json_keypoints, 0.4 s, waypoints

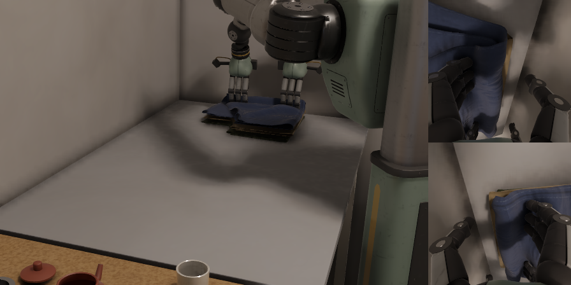R 682 -40 852, 15 -10 -98, -81 56 -18, 86, tips 0 -53 145, 23 51 147, 0 51 147, -23 50 147. L 771 112 854, 28 -18 -95, 81 -48 33, 86, tips 0 53 145, 23 -51 146, 0 -51 147, -23 -52 147. Base. Camera -1022 703 1311, 91 -25 -32, -26 -97 3
{"right": {"points": [663.5, -27.9, 970.2, 724.7, -69.1, 861.6, 638.7, -10.1, 842.6], "thumb": [0.0, -53.1, 145.1], "index": [23.0, 50.9, 146.7], "middle": [0.0, 50.7, 146.6], "ring": [-23.0, 50.3, 146.7]}, "left": {"points": [737.8, 133.2, 967.5, 814.1, 86.6, 871.4, 727.5, 137.6, 836.7], "thumb": [0.0, 52.9, 144.9], "index": [23.0, -51.4, 146.3], "middle": [0.0, -51.1, 146.7], "ring": [-23.0, -52.1, 146.7]}, "base": [0.0, 0.0, 0.000]}

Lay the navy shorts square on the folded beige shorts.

{"right": {"points": [664.6, -28.3, 972.0, 725.8, -69.5, 863.5, 639.7, -10.4, 844.4], "thumb": [0.0, -53.2, 144.8], "index": [23.0, 50.8, 146.8], "middle": [0.0, 51.2, 146.6], "ring": [-23.0, 50.5, 146.6]}, "left": {"points": [737.8, 134.0, 967.8, 813.9, 87.3, 872.2, 729.4, 137.2, 837.3], "thumb": [0.0, 53.1, 144.5], "index": [23.0, -50.8, 146.6], "middle": [0.0, -49.1, 147.2], "ring": [-23.0, -50.2, 147.4]}}
